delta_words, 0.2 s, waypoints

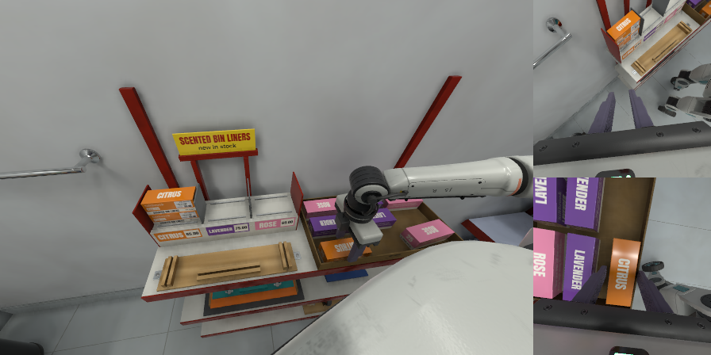R 237 504 265, 13 99 2, 14 0 -99, 65. L -449 210 98, 18 91 38, 90 0 -44, 30. Base. Head -30 41. Camera 564, 0 66 75, 100 0 0

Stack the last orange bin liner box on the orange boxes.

R down 1 tipaway 0 L right 0 B500500500 E501500
